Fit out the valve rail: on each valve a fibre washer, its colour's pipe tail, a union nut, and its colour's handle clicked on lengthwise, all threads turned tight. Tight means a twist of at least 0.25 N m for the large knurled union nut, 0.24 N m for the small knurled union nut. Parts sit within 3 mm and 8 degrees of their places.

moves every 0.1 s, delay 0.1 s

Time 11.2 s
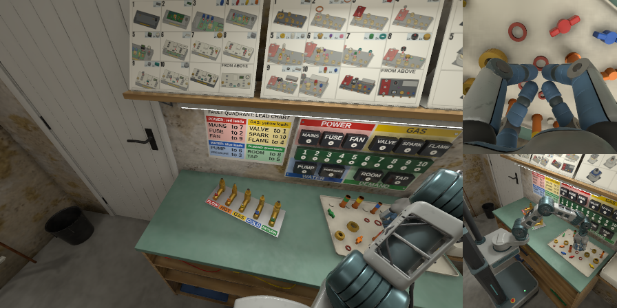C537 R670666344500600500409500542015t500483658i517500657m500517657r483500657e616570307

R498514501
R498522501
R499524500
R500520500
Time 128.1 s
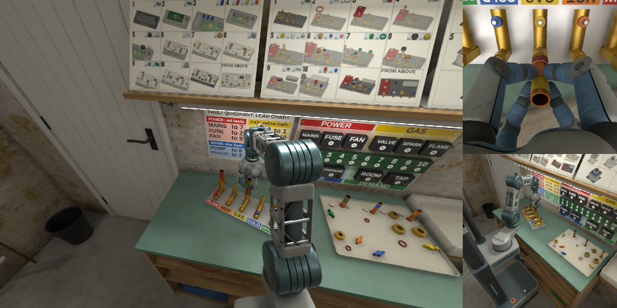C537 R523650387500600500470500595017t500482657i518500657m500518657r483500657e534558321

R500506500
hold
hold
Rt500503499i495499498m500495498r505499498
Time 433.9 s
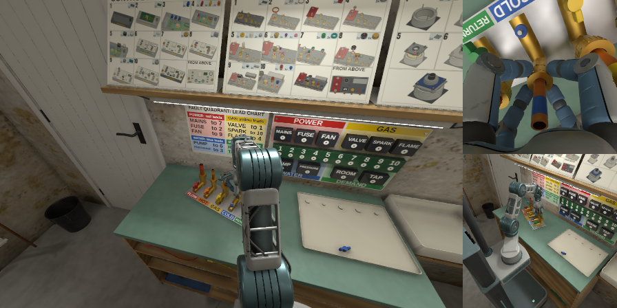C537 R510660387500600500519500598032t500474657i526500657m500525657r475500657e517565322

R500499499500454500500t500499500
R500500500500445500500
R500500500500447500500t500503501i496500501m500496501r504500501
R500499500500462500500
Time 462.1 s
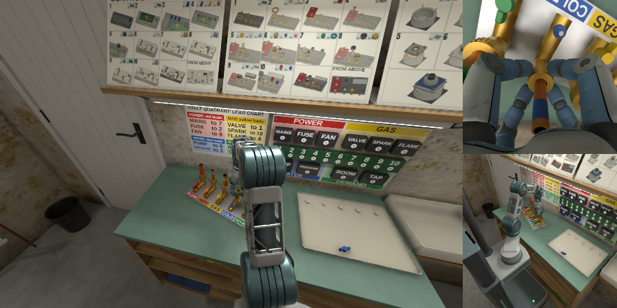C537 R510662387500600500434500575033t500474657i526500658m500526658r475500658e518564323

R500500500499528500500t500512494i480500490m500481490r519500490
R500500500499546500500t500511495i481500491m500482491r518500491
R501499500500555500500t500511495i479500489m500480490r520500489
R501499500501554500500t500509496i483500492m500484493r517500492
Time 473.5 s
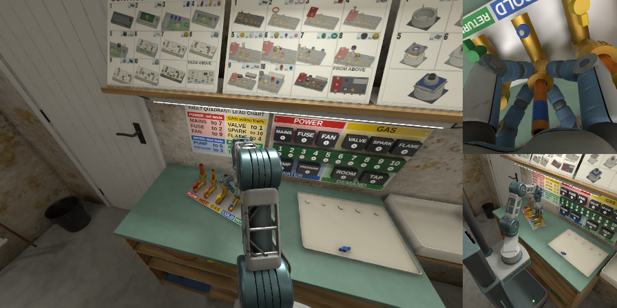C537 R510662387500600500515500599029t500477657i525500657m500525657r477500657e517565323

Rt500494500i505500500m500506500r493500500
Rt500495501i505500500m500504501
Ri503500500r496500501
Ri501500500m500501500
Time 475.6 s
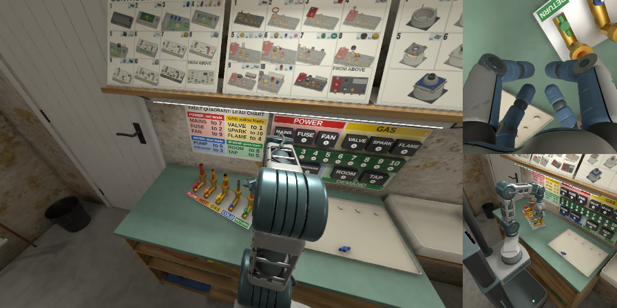C537 R538640358500600500535500594028t500477657i523500656m500523656r477500657e523552292

R550507481500508500500t500498501i502500501m500501501r498500501
R550507481500508499500
R549507480499507499500m500507503
R550507480499507499500
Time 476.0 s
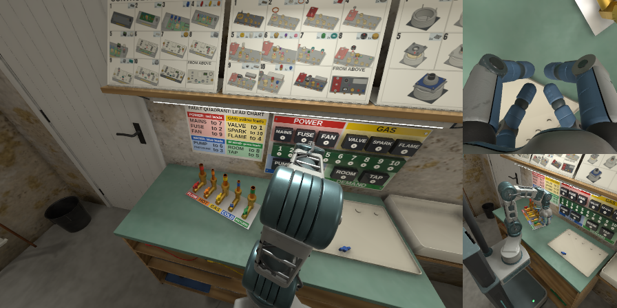C537 R560643350500600500545500589027t500476657i522500656m500522656r478500657e527552290

R550507481500508500500
R550507481500508500500
R549507480500507499500
R549507480500507499500
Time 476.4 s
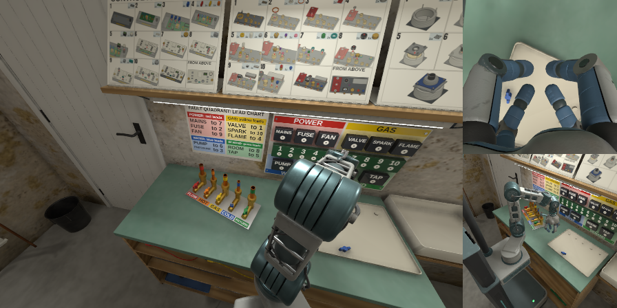C537 R581646342499600500554500584030t500475658i524500657m500524657r476500657e534552294

R549508480499508500500
R550509481499508500500
R549512482500507499500
R544521483500507499500
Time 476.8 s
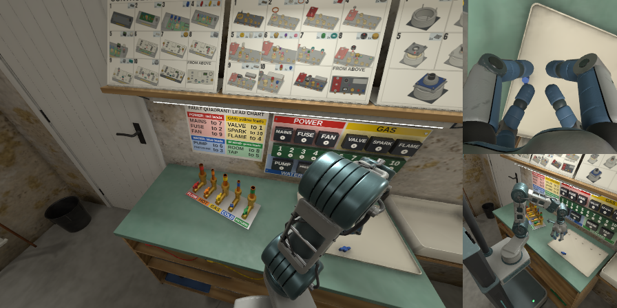C537 R602650334499600500563501578030t500475658i524500657m500524657r476500657e546553298

R538530485500506499500e536508512
R528538489500504499500e534510512
R517540493500503499500e530511511
R508533497
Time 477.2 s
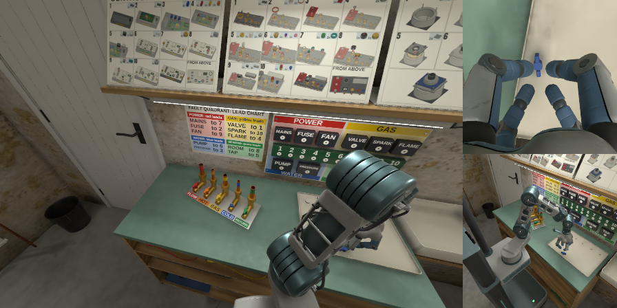C537 R616663328499600500569501573030t500475658i524500657m500524657r476500658e562555303

R502523499
R499511500
hold
hold
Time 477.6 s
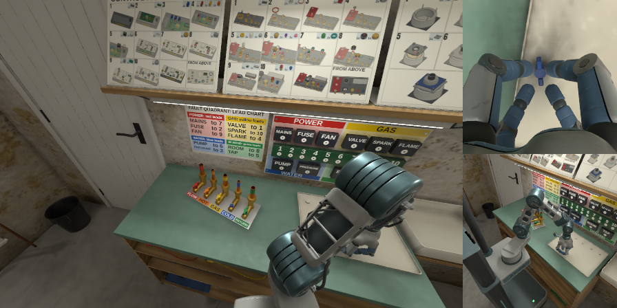C537 R618672328500600500569500572030t500475658i524500657m500524657r476500658e569558306

hold
hold
Rt500503499i497500499m500498499r503500499
R500501500500501500500t500507497i490500496m500491496r510500496
R500501500500502500500t500503499i496500499m500497499r504500499
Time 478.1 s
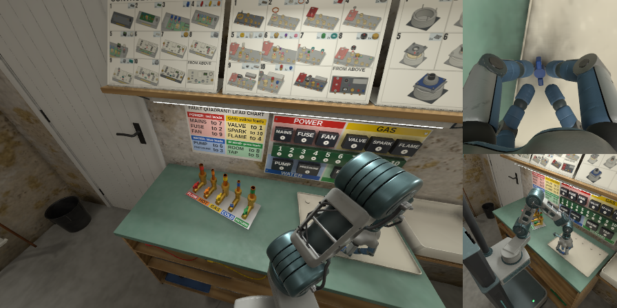C537 R618672328500600500569500572028t500477657i523500657m500524657r477500657e569558306

R500501500t500507497i490500496m500490496r510500495
R500501500500501500500t500499501i501500501m500501501r499500501
R500501500500502500500t500504498i494500497m500494497r507500497
R500501500t500496502i506500503m500506503r493500503
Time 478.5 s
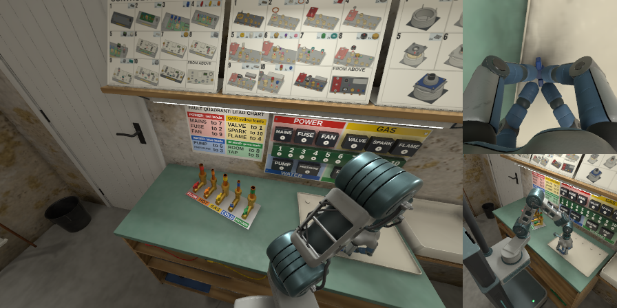C537 R618672328500600500571500570017t500481656i516500655m500517654r484500655e569558306

R500502500500501500500i506500503m500505503r494500503
R500505500
R500509500
R500511500
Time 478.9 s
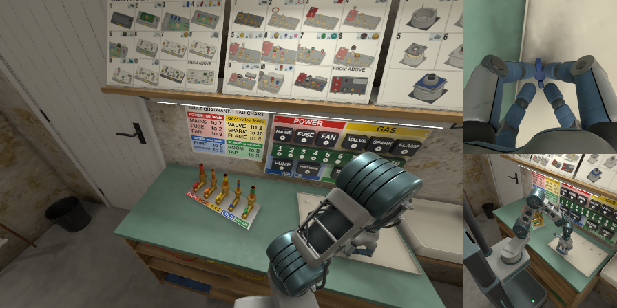C537 R618674328500600500572500569024t500479657i521500657m500521657r479500657e570559306

R500511500
hold
R500502500
hold
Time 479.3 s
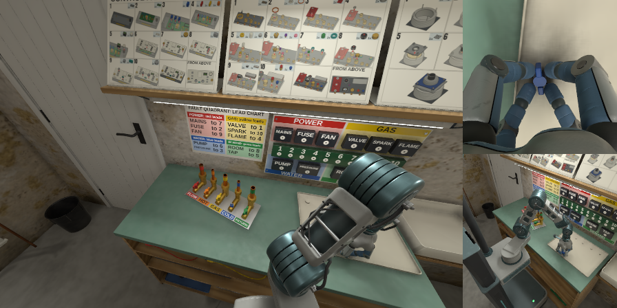C537 R618677328500600500572500569024t500478657i522500657m500522657r478500657e572560308

Rt500504500i495500500m500496500r505500500
hold
Rt500504500i495500500m500495500r505500500
Rt500504500i495500500m500495500r505500500
Rt500500501i499500500m500499500r501500500
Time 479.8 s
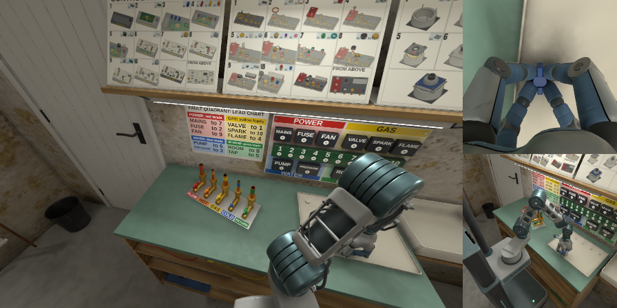C537 R618677328500600500572500569018t500482657i518500658m500518658r482500658e572560308

Rt500505497i491500495m500492495r509500495
Rt500510494i483500490m500484491r517500490
Rt500514492i477500486m500478487r523500486
hold
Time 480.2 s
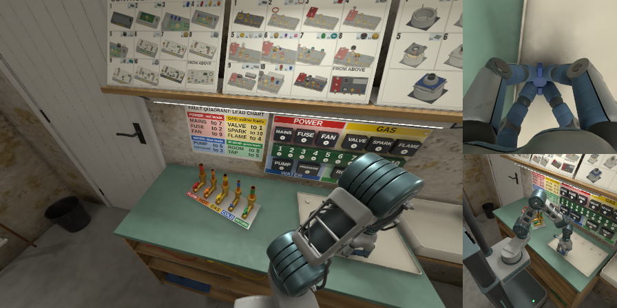C537 R618677328500600500572500569014t500484656i516500657m500516657r484500657e572560307

Ri479500488
Rm500480489
Rt500512494
hold
R500496500
R499488500
R491481503500498500500
R476478510500494500500
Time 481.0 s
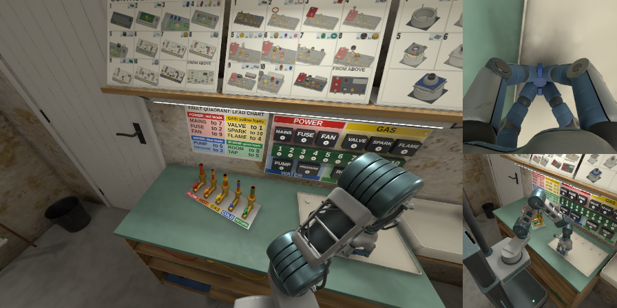C537 R618675328500600500572500569013t500484656i516500657m500516656r484500657e571559307

R462480516500490500500
R454482519500488500500
R451484520500487501500
R449485520500487501500
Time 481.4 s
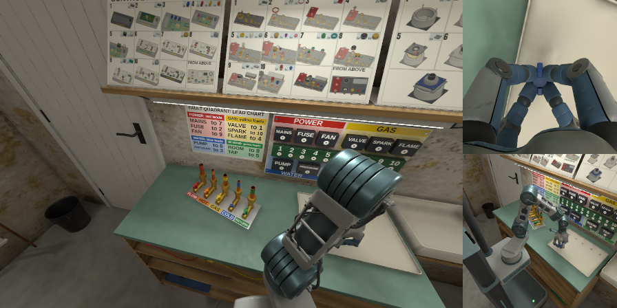C537 R604667334501600500563499578013t500484656i516500657m500516656r484500657e556555304

R450485521500487500500
R450484521500487500500
R450485521500486501500
R450485520500486501500
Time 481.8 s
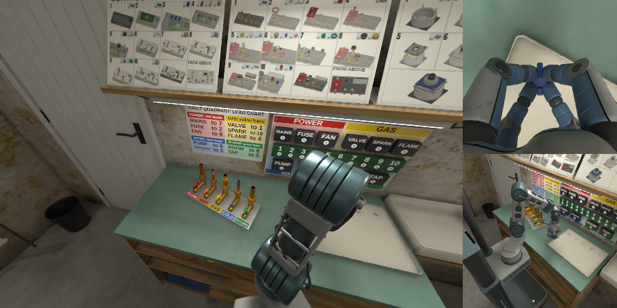C537 R582660342501600500547499588013t500484656i516500657m500516656r484500657e541553300

R451485520500487501500
R451484520500487500500
R451484521500487500500
R450485521500487501500
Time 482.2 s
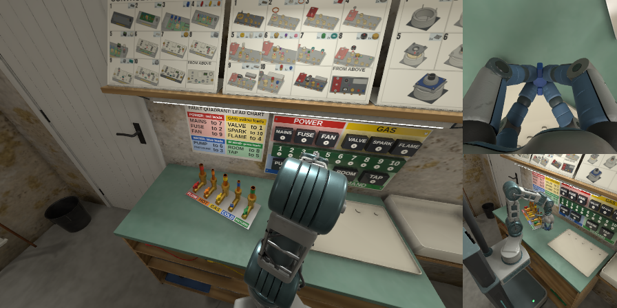C537 R561653350501600500528500596013t500484656i516500657m500516656r484500657e530553295

R450485521500487501500
R450485521500487501500
R450485521500486501500e486502505
R451485521500486500500
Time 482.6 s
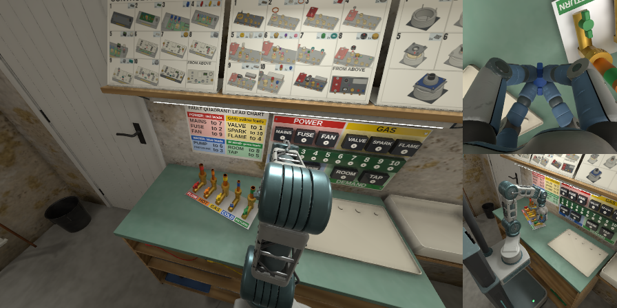C537 R540647359500600500510500600013t500484656i516500657m500516656r484500657e525553295

R450488520500487500500
R449492521500487501500
R451504520500487501500
R456519518501488501500
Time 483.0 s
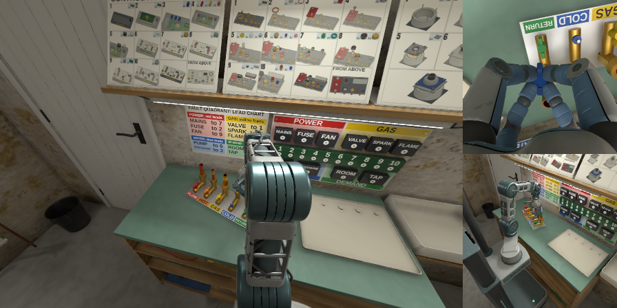C537 R518642368501600500490501599013t500484656i516500657m500516656r484500657e519554299

R465533515501490501500
R478542510501494501500
R489541505501497500500
R497531502
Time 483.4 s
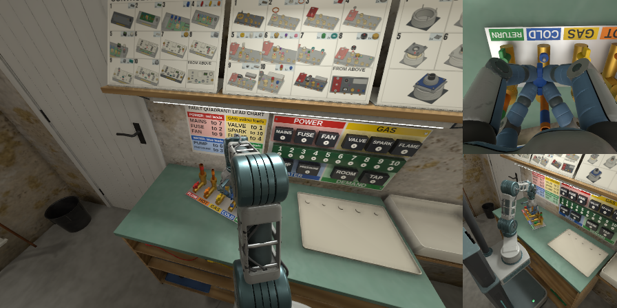C537 R503654374500600499476501597013t500484656i516500657m500516656r484500657e514558309

R500518500
hold
hold
hold
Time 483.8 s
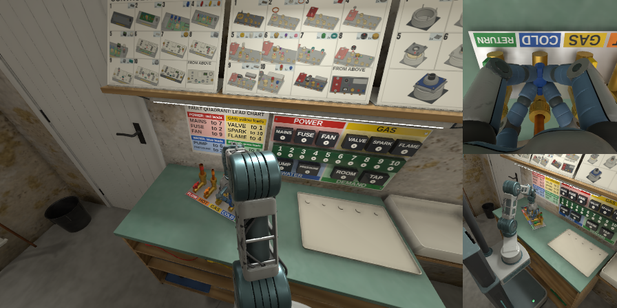C537 R502663374500600500475500597013t500484656i516500657m500516656r484500657e512560313

R501504501
R501509501
R500511501
R500510500
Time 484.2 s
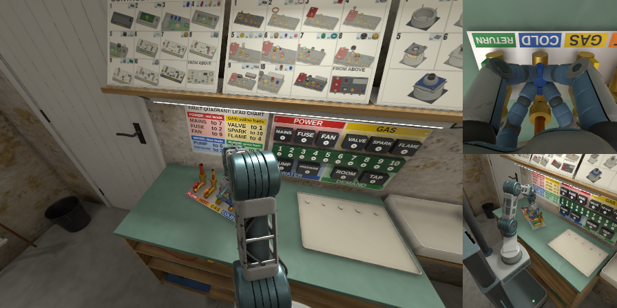C537 R502664374500600500475500597013t500484656i516500657m500516656r484500657e512561314

R500506499
hold
hold
R500503500
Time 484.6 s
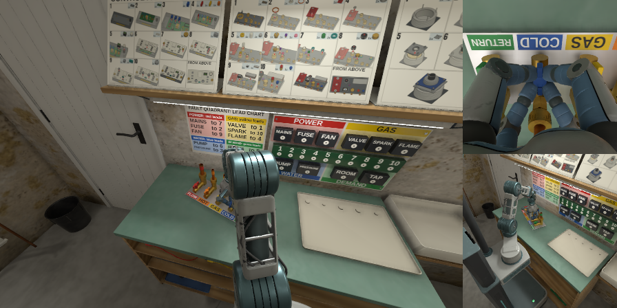C537 R502667374500600500475500597013t500484656i516500657m500516656r484500657e512561315

R500506500
R500507500
R500509500
R500507500
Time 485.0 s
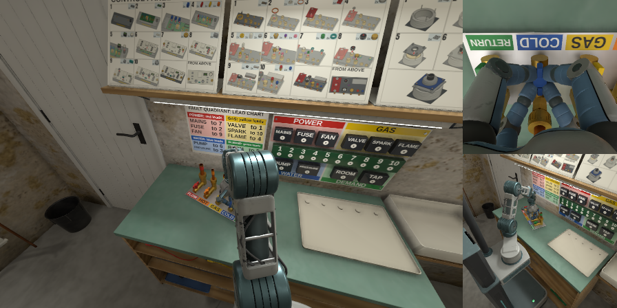C537 R502668375500600501475499597012t500484656i516500657m500516656r485500657e512562316

R500502500
R500499500
R500497500
R500497500
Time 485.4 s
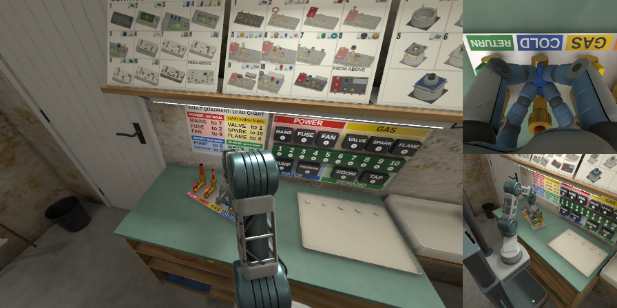C537 R502668374500600500475500597013t500484656i516500657m500516656r485500657e512561315

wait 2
R500498500
R500499501t500509495i484500491m500485491r516500491
Rt500503498i494500497m500495497r506500497
Rt500499500i501500500m500501500r499500500
R500500500t500497500i503500500m500503500r497500500
Rt500495500i505500500m500505500r495500500
Rt500493500i507500500m500507500r493500500
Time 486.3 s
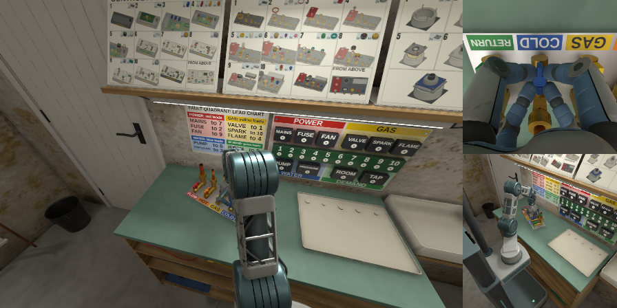C537 R502668374500600500475500597018t500481656i518500657m500518657r482500657e512562315

Rt500494501r493500500
R501500500t500497501m500504501r496500500
hold
hold
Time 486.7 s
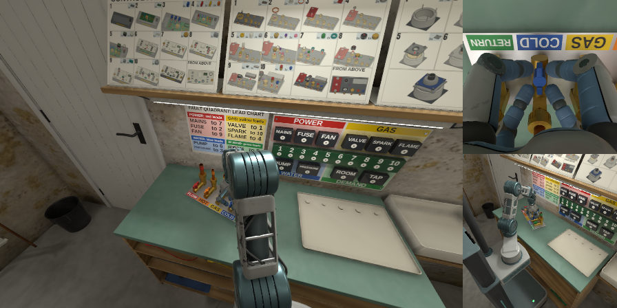C537 R502668374500600500475500597030t500475657i524500657m500524657r475500657e512562315

hold
R500492499
R499484498t500494500i507500500m500506500r494500500
R494475490t500485500i515500500m500515500r485500500
R488470480
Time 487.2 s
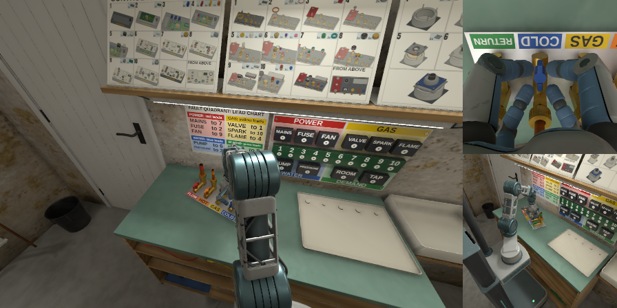C537 R502664374500600501475500597033t500474657i526500657m500526658r474500657e513560314

R482467470e492488463
R479467465e492489459
R478468463499500500500m500501500e494491459
R479469464
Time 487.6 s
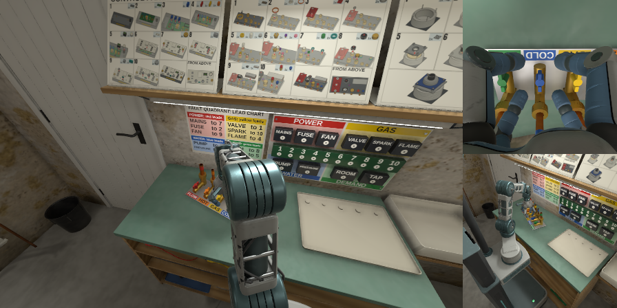C537 R495651363500600501475499597060t500460657i539500657m500539658r461500657e511555299

R480470466
R481473469
R485480476
R490487484
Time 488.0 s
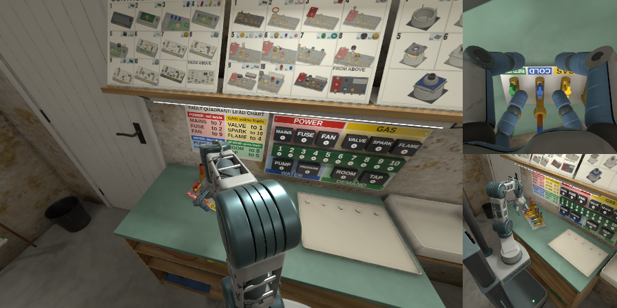C537 R487638348500600501475499597060t500460657i540500657m500540658r460500657e510553283

R495493493
hold
hold
hold
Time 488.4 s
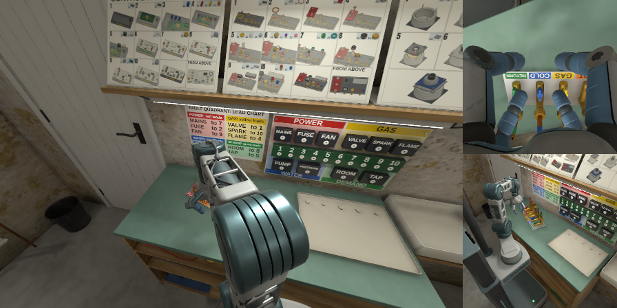C537 R484635344500600500475500597060t500460657i540500657m500540658r460500657e510552279

hold
hold
hold
hold
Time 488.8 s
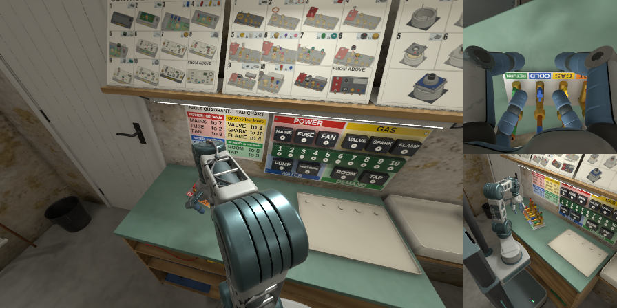C537 R484635344500600500475500597060t500460657i540500657m500540658r460500657e510552279

hold
hold
hold
hold
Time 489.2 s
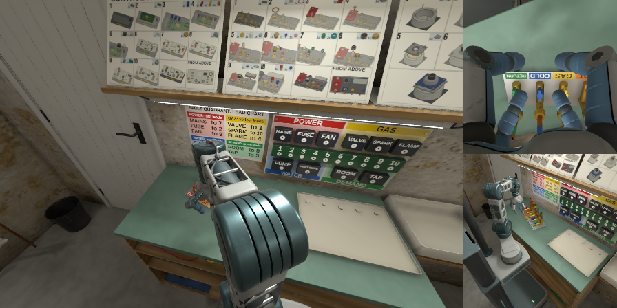C537 R484635344500600500475500597060t500460657i540500657m500540658r460500657e510552279

done
